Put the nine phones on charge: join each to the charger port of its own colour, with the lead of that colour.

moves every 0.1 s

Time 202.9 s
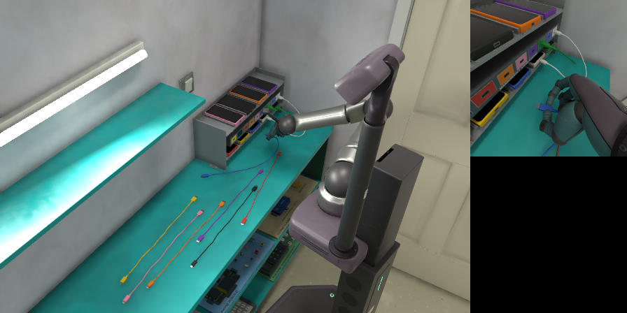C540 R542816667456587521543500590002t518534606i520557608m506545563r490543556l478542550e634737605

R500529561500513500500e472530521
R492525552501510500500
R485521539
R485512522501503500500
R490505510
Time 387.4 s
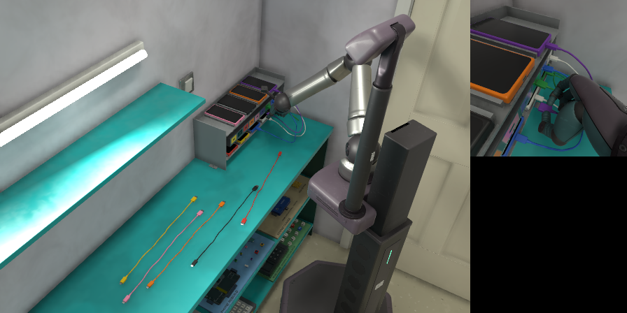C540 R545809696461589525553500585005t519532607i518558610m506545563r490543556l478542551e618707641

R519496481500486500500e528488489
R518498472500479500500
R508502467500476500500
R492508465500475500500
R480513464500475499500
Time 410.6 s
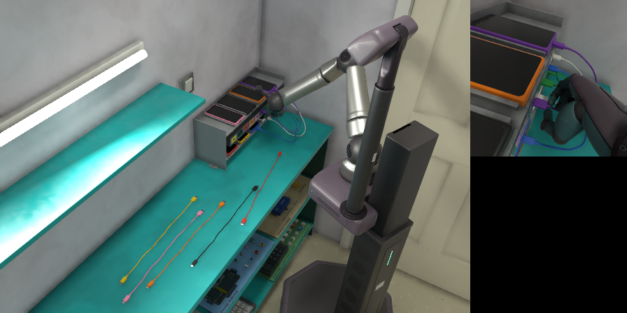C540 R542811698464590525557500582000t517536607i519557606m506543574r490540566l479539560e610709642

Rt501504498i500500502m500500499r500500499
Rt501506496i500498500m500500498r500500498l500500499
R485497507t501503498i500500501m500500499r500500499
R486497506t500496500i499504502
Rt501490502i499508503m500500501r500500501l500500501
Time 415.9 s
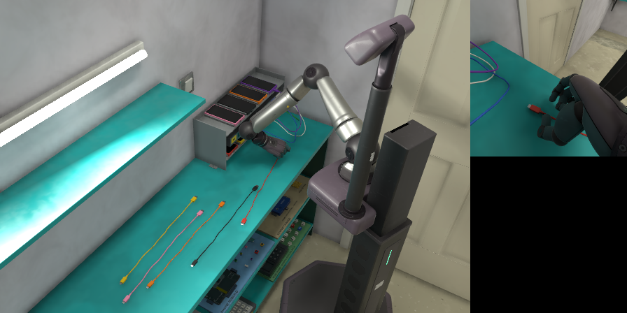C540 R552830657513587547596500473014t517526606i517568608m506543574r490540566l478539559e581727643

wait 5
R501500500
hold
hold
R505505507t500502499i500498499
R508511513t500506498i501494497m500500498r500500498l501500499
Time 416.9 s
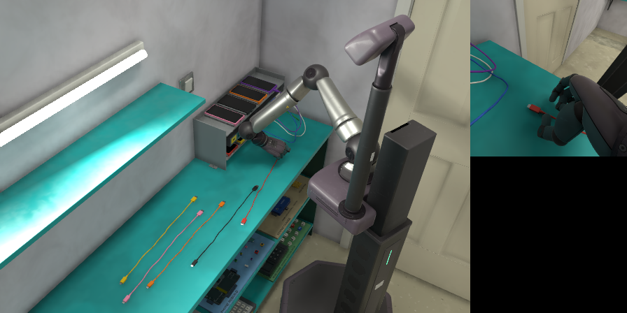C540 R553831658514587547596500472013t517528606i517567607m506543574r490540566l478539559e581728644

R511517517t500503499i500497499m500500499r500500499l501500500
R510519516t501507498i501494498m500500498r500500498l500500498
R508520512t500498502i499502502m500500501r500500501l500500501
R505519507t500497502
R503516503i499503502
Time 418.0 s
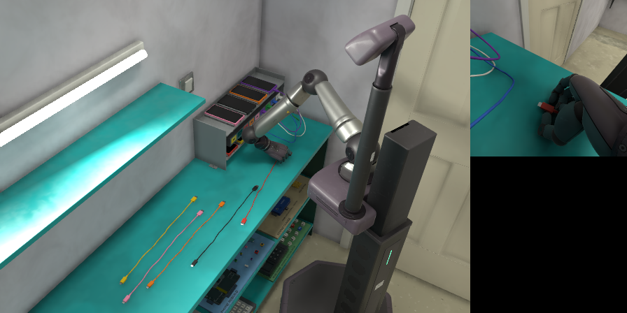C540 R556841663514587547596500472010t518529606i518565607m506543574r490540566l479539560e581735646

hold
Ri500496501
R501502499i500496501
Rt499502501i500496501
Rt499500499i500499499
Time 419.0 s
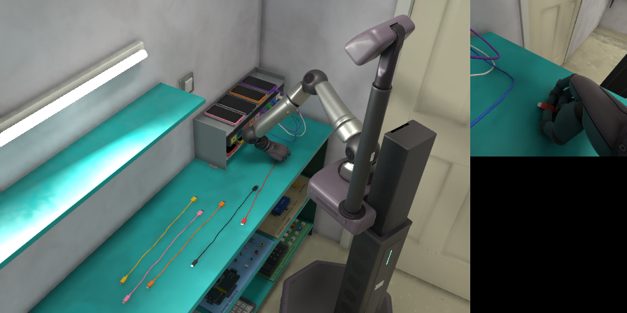C540 R556841663513587547596500472001t519535605i521558607m506543570r490540562l479539556e582735646

R501486497500496500500m500500497r500500497
R502474491500489500500t500510495i499489494m500500497r500500497l500500498
R501468486500482500500t500506497i497493496m500500497r500500497l500500498
R500470484500478500500t501504498i498495497m500500497l500500498e507469492
R497477485501476500500m500500497r500501498l500501498e505474492
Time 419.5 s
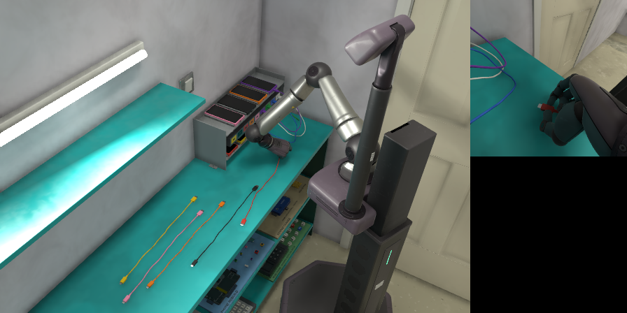C540 R555832659504587548600500490002t518534606i518558608m506543565r490540558l479540553e584726644

R495483487500476500500
R493487487500476500500m500501498l500501499
R492488487500476500500r499501499l500501499
R491489486500475500500
R490490486500475500500
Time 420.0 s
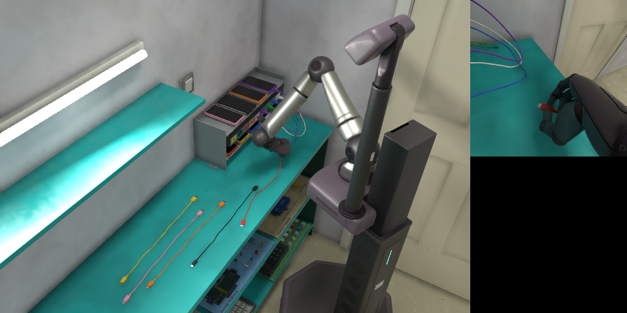C540 R551827654488587547597500524002t518534606i518558608m506544563r490541556l478542551e584718640

R489491487500476500500m500501500r500502499
R489493488500476500500
R485493487501476500500
R479493485501476500500
R470493483501476500500e491495493
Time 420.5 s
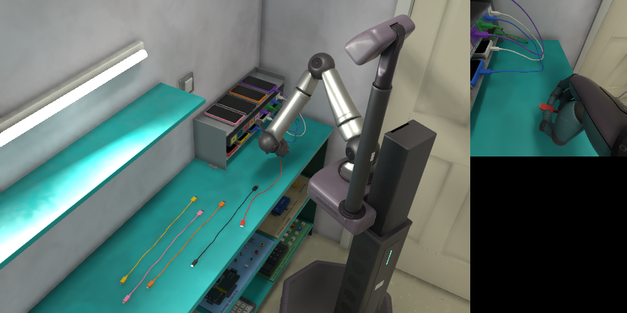C540 R544824649473587541584500555002t518534606i518558608m506545563r490543556l478542551e583712637

R462495482500476500500
R456497482500475500500
R453499482500475500500
R452500486500477500500
R454502491500480501500
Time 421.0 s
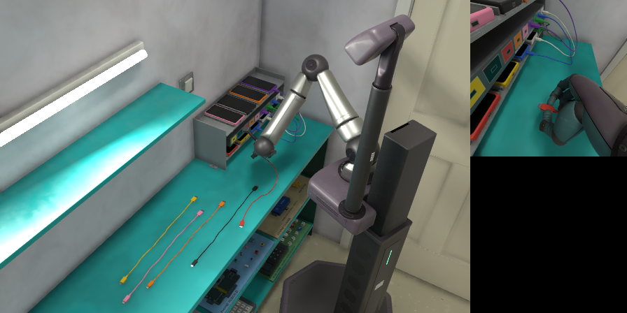C540 R526823642462587530561499579002t518534606i518558608m506545563r490543556l478542551e577712634

R457504497500486501500
R461506503500491501500t500506497i501494496
R469505505t500505498i501495497
R481503505
R492501503500500500500
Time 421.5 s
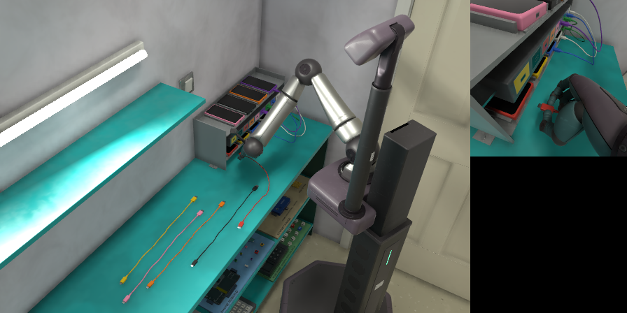C540 R512825643459587526553500585003t518534606i518558608m506545563r490543556l478542551e571716633

hold
hold
hold
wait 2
R495498504502500500500
R490497507504500501500
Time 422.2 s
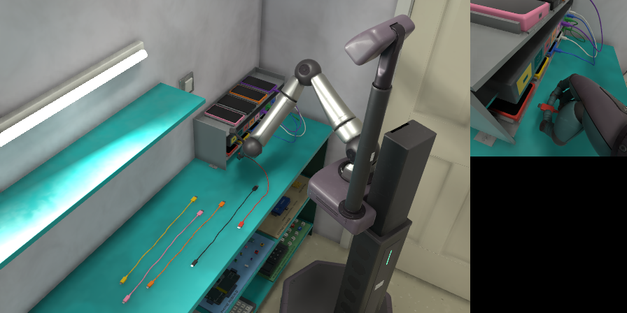C540 R511825644459587527553499585003t518534606i518558608m506545563r490543556l478542551e571716633

R487497508
R490498507503500500500e495506500
R493499505
R495499504
R496499503
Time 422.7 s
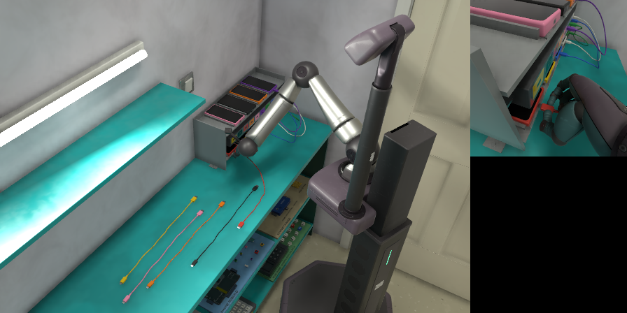C540 R507825647459586530553496585003t518534606i518558608m506545563r490543556l478542551e569718632

R496499502500501501500
R497499501
R498499501i501494496
Rt502507497i502492495
Rt502508496i502491495
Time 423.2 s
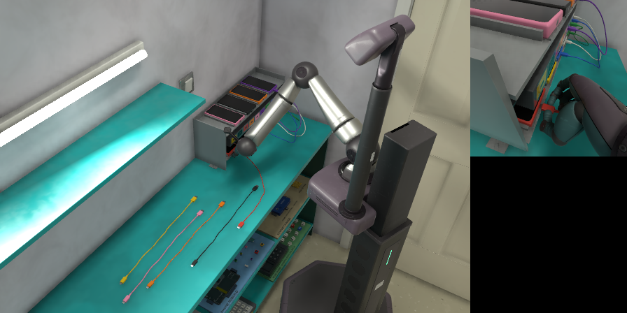C540 R506825647459586530554497584002t518534606i519558607m506545563r490543556l478542551e568719632

Rt502510495i502490494
Rt502511495i502489494
Rt502513494i502488493
hold
Rt502513494i502486492
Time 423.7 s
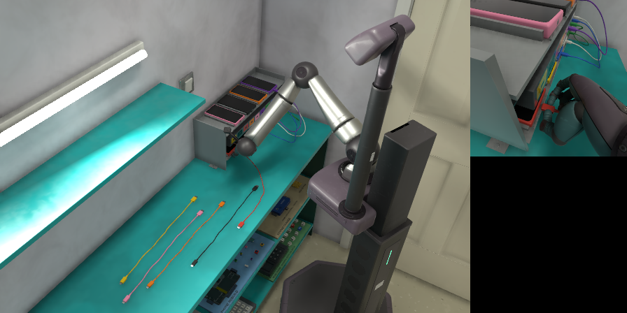C540 R506825647459586530554497584002t518535606i519558608m506545563r490543556l478542551e568719632

hold
hold
hold
hold
R499499501499500501500
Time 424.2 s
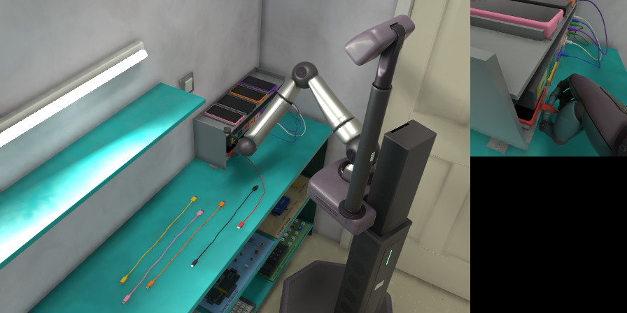C540 R506825647459586530554497584002t519534606i518557608m506545563r490543556l478542551e568719632

R498499502498501501500t503521487i505481487r500500501
R497499503t504528480i506476480
R496499503499502501500i507475480
R494499503t504529479i507474479r500500499
R494499503500502500500t503523485i505479485r500500499
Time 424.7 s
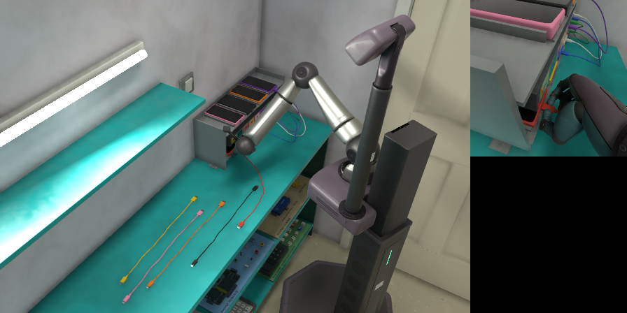C540 R505825648458586529555498583002t518535607i518558608m506545563r490543556l478542551e568719633

R496499502t501508496i502492496r499500500
R498498501501500500500t501499500i500500499r500500501
R500499500t501496500i499502499
Rt501494501i499504499
Rt501495500
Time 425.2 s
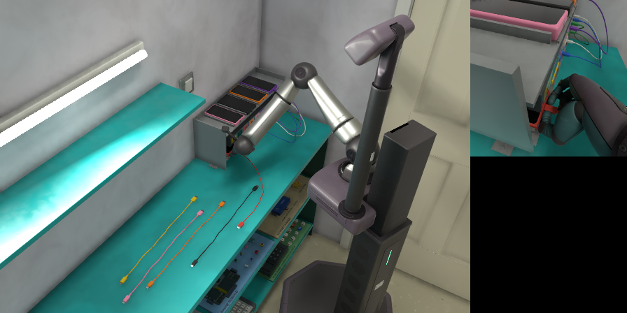C540 R504825648459586530556498583008t518531607i518561607m506545563r490543557l478542551e568720632

Rt500499500i499503500m500500501l500500501
Ri500502500m500499504r500499502l500500502
R503499499t499501500m500498507r500497504l500499503
R513503493499500501500m500498507r500497504l501498505
R523506487498500501500t499505500i500495501m500500507r500499507l501498507
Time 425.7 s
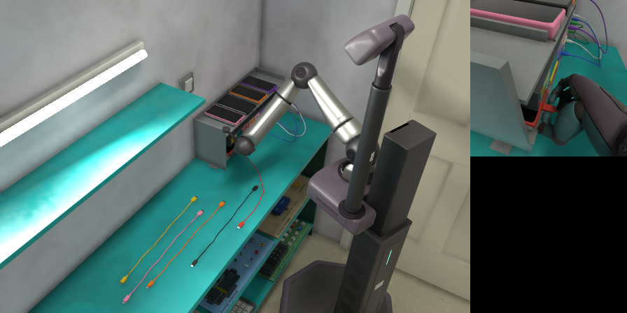C540 R506825647458586530556498583008t518531607i518563607m506543571r490540561l479540556e568719632

R523506487m500500505
Ri501495500
Rt500502500i500497500
R502500499
Rt500501500i500499500
Rt501500499i501496498m500500499
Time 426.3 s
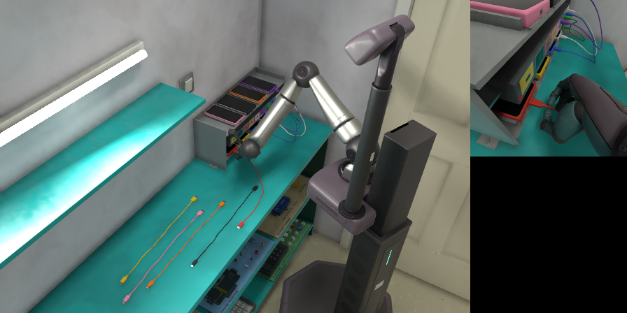C540 R510827644458586529556499583000t517536607i518557609m506543574r490540566l479539560e569719633

Rt501506496i502490495m500500497r500500498l500500498
R501499500t500501499i500497499m500501500r499500500l500500499
R497498502t499500501i499503501m500500501r500500501l500500501
R493497504i499505502r500500501l500500501
R489497506
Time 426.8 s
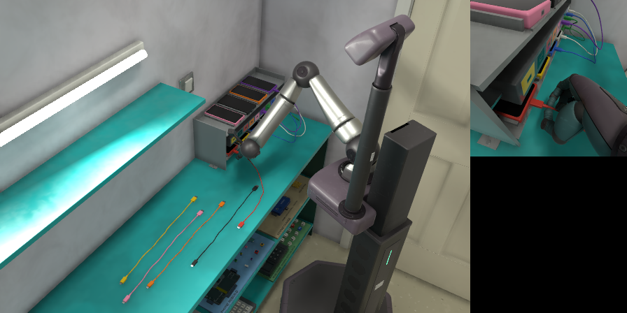C540 R509827645458586529556499583000t517537606i519556608m507543574r490540566l479539560e569719633

R489498507t500500501i500501500
R490498506
R491498505
Rt503501500i501497499
Rt502504498i501495498
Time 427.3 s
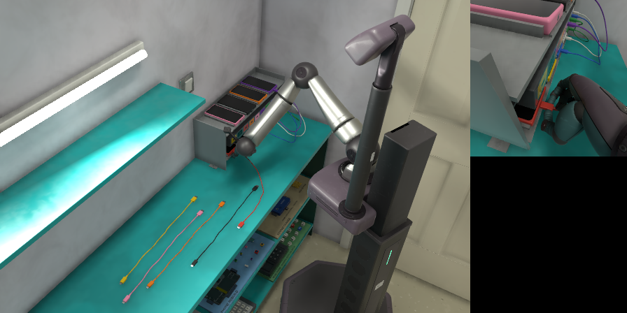C540 R505826647458586529556499583001t516535608i518559609m507543574r490540566l479539560e568720632

Rt502508495i501492495m500500497r500500497l500500497
Rt502510495i502491495m500500498r500500498l501500498
R502499500t501507496i501494496
R503499499t501499499i500500499m500500501r500500501l500500501
Rt501494501i499504500m500500503r500500502l500500502
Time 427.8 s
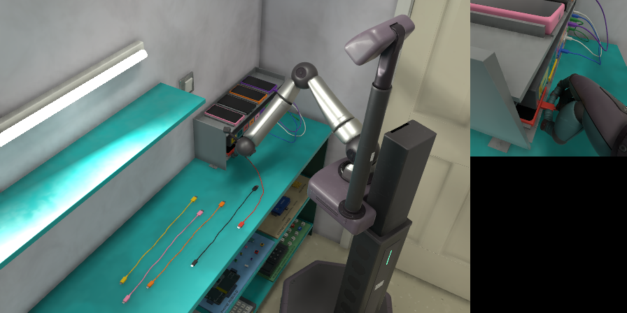C540 R505826647458586529555500583000t517536606i518559608m507543572r490540564l479539558e568720632

R503499499t500494501i499505500
Rt500495500i499505500
Rt500498499i500502500m499501501
Rt500500499
R504500499i500499500
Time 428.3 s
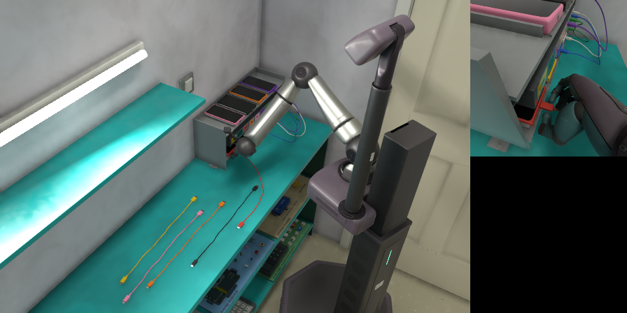C540 R506826647458586529556499583009t517530606i518564608m506544574r490540566l479539560e568719632

R512500494
R521500489
R520500489
R514499493
R506499497
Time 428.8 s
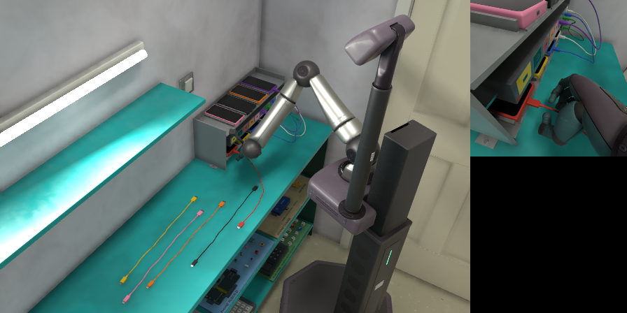C540 R511826644458586529556499583009t517530606i518564608m506544574r490540566l479539560e570718633

hold
hold
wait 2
R502499501 B500501501
R503499503500501501500 B500502502
R505499505e505502505 B499503502
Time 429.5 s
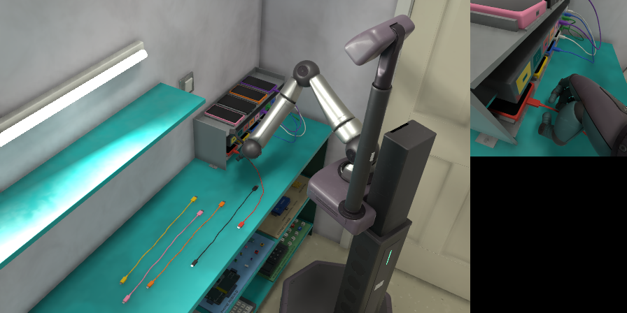C540 R511826643458586529556500583009t517530606i518564608m506544574r490540566l479539560e569718632

R507500506 B499504503
R509500508500501500500 B499506503
R510500509 B499507505
R511499511500502500500 B499507505
R513499513 B498508506
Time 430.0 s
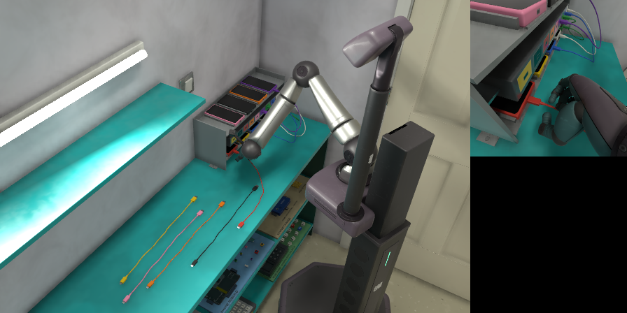C540 R511826643458586529556500583009t517530606i518564608m506544574r490540566l479539560e569717631

R515499515500502500500 B498509506
R516499517500502500500 B498511507
R516499517500502500500 B498511508
R518499519500502500500 B498512509
R519499520500502500500 B497512510
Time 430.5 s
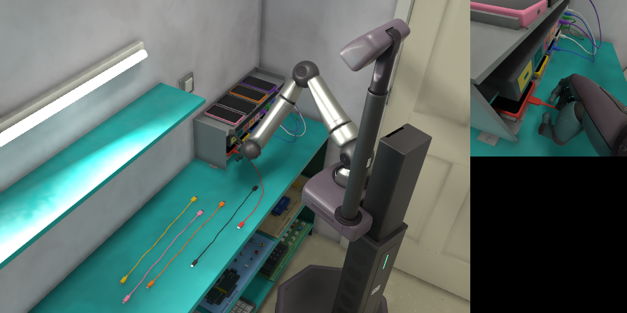C540 R510826643458586528556500583009t517530606i518564608m506544574r490540566l479539560e568716628

R521499521500502500500 B497514510
R521499523500503500500 B497514510
R522499524500503500500 B498515510
R523500525500503500500e520497508 B497515511
R525500526500503500500e521497509 B497516512
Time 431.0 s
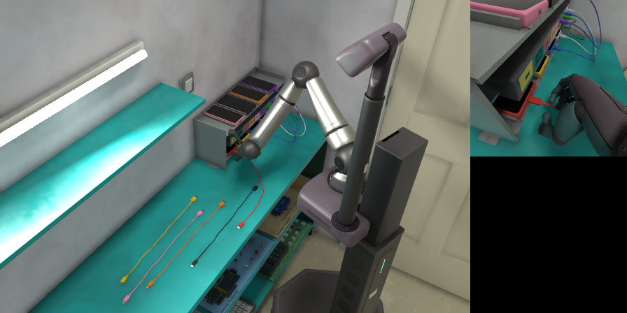C540 R510827643458586528556500583009t517530606i518564608m506544574r490540566l479539560e567713623

R525499526500503500500e521497508 B496517512
R525498527500503500500e521496507 B497517512
R525499528500503500500 B497517512
R527499528500503500500 B497517513
R527500529500503500500 B496518513
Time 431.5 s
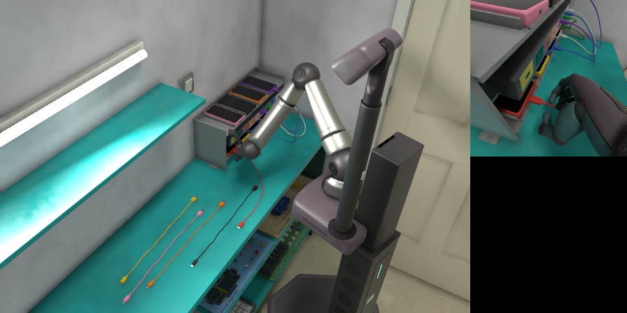C540 R510826642458586528555500583009t517530606i518564608m506544574r490540566l479539560e567712617

R527499528500503500500 B496518513
R527499529500504500500 B496518513
R527499529 B496518513
R527499530500503500500 B497518513
R527499529500503500500 B497518513
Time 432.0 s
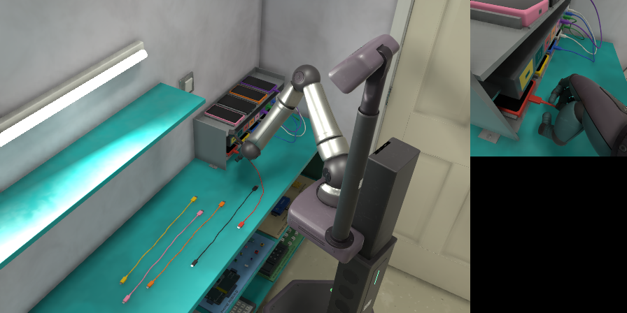C540 R510826642458586528555500584009t517530606i518564608m506544574r490540566l479539560e566710610

R527499529500504500500e521500507 B497518513
R527500528e520500507 B496518512
R527499527501503500500 B496517512
R526500527500503500500 B496516512
R524499526500503500500 B497516512
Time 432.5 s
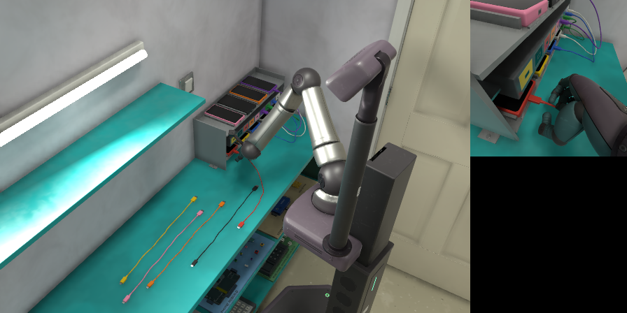C540 R510826642458586528555500584009t517530606i518564608m506544574r490540566l479539560e565709603

R524499526500503500500 B497516511
R523499525501503500500 B497516511
R522499524501503501500 B497515511
R522499523500503500500 B497514510
R520500522500503500500 B498513509
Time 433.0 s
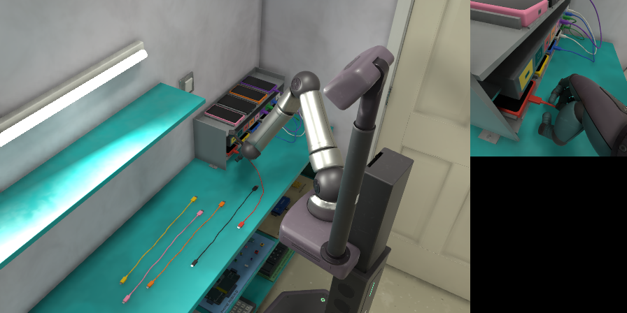C540 R510826642458586528555500583009t517530606i518564608m506544574r490540566l479539560e563708596

R519499521 B498512509
R518499519500502500500e513502504 B498511509
R517499517500502500500 B497511508
R517499516500502500500 B498510507
R514499514500502500500 B498509506
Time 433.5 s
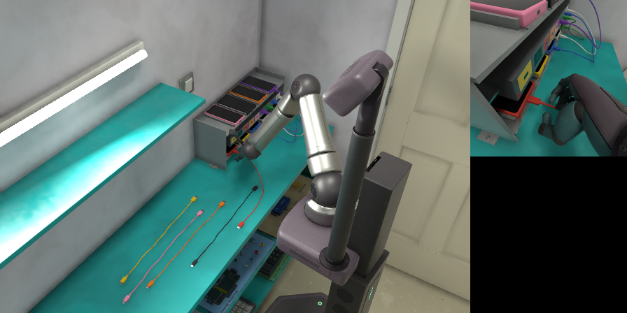C540 R511826642458586528555500583009t517530606i518564608m506544574r490540566l479539560e563708591

R512500513 B499508506
R511500512 B499507505
R509499509500501500500 B499506504
R508499508 B499505503
R507499506 B499504503
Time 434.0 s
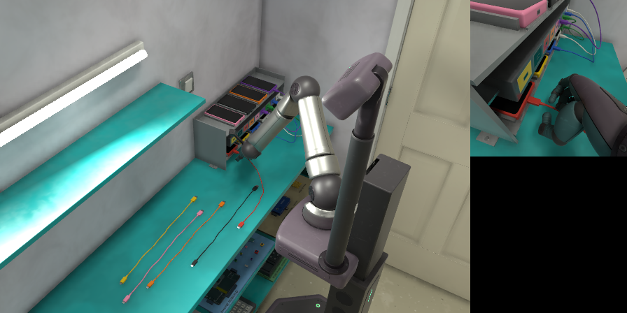C540 R511826643458586528555500583009t517530606i518564608m506544574r490540566l479539560e562708588

R505499505
R504499503 B500501501
hold
hold
hold
R507487494t500499500i500501500
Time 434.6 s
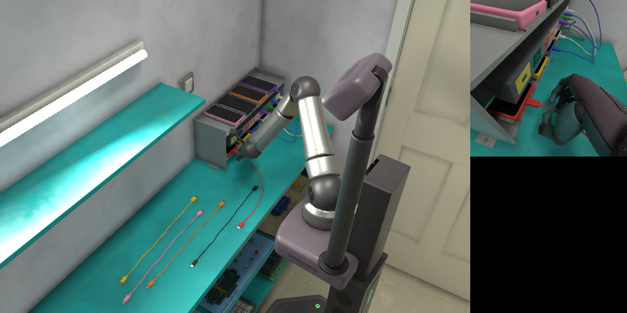C540 R511826643458586528555500583009t517530606i518564608m506544574r490540566l479539560e562708588

R511476487500501500500t500496501i500504500
R505469477500506500500
R492472468500512500500t500498500
R475480460499518499500
R462486455499522499500e460499487
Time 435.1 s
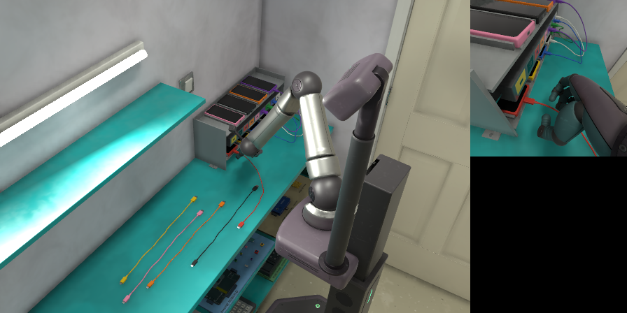C540 R511817635461586532563500577014t518527606i518568608m506544575r490540566l479539560e560700581

R456490452499524499500e455507490
R454491451499525499500e453513492
R453491450498525499500
R453492450498525499500
R453491450498525499500
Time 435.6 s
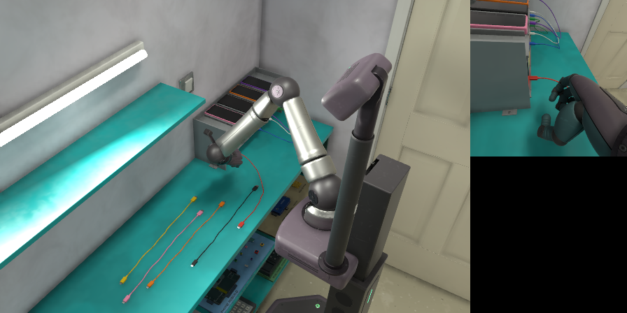C540 R493813617474587542585500552014t518527606i518568608m506544575r490540566l479539560e542704577

R453492451498525499500
R453491451498525499500
R454492452498525499500
R455494453498524500500
R457498456498524500500
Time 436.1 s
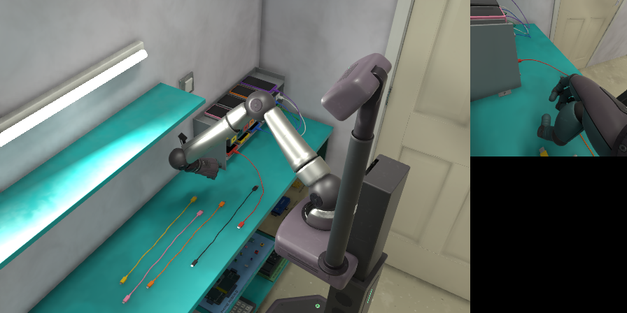C540 R474810598491588546598500520014t518527606i518568608m506544575r490540566l479539560e522714571

R462508461499524500500
R468520468499524500500
R476533475499523500500
R483541482499521501500
R487546486499520501500
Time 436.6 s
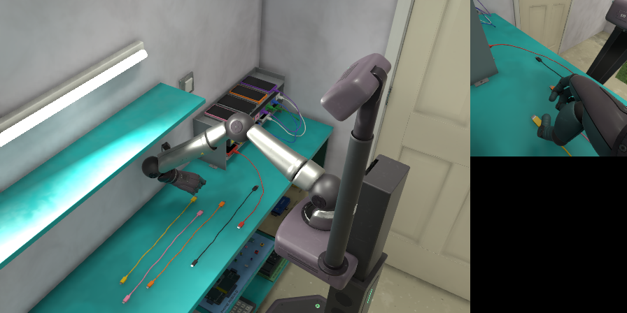C540 R461818586506589545599500487014t518527606i518568608m506544575r490540566l479539560e507732564

R490545489499518501500
R493533493499513500500
R497518496
R500506499
hold
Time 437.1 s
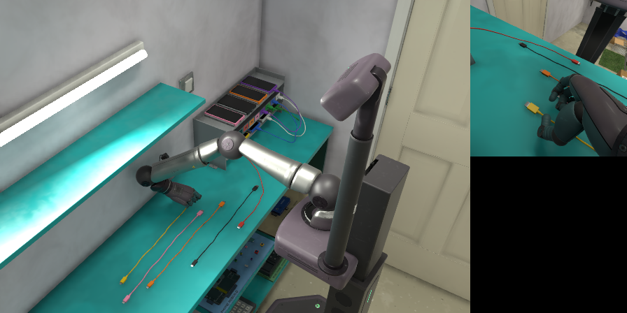C540 R458830583513590542596500471014t518527606i518568608m506544575r490540566l479539560e502746561

R501500500500500501500
hold
hold
R505504507
R509510514
R512517518
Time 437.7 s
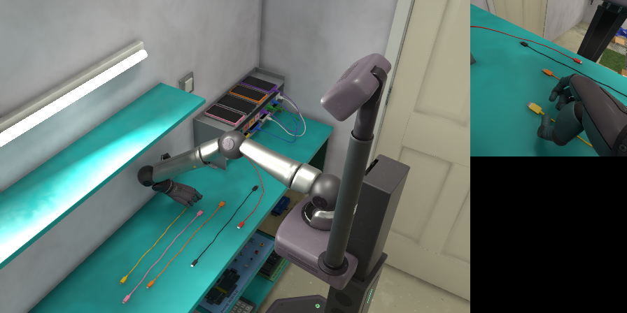C540 R460832585513590542596500470014t518527606i518568608m506544575r490540566l479539560e503746562

R511519518500501500500
R508519513
R506518508
R503516504
R502513502
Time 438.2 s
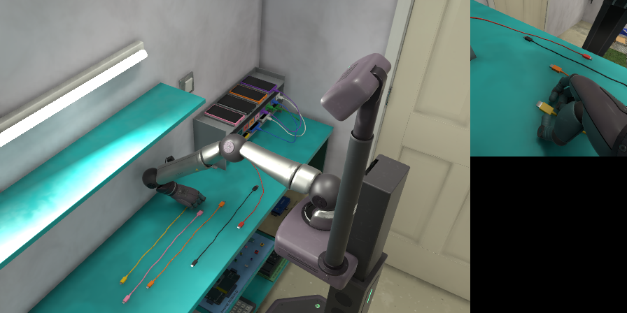C540 R462840589513590542595500469014t518527606i518568608m506544575r490540566l479539560e503751564

hold
R501504500
hold
Rt500505500i500495500
hold
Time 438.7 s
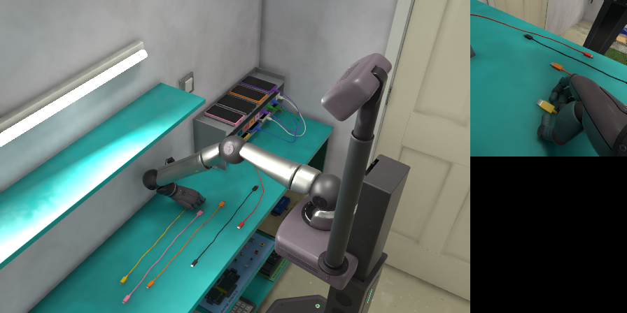C540 R462841589513590542595500470011t518529606i518566607m506544575r490540566l479539560e503753564

hold
Ri500496501
Ri500496501
Rt499502500i500496500
Rt499503500i500495500
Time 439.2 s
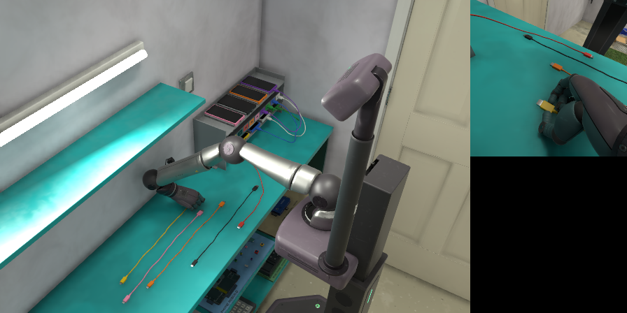C540 R462841589514590542595500470006t518532606i518562608m506544575r490540566l479539560e503753564

Rt500500499i500498499
Rt500505497i501494497m501500497r500500498l500500498
Rt501511495i502489494r500500497
R501499500t501512495i502488494m500500497r500500497l501500497
R502494500t501512495m500500497r500500497
